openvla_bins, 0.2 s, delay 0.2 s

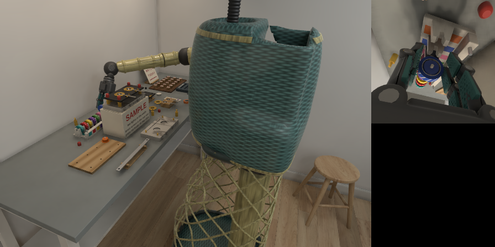R -492 -103 1490, -19 98 -1, 94 18 -28, 44. Base. Camera 1575, 2 -87 -49

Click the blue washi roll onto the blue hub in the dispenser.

128 138 133 128 128 127 71 128 128 128
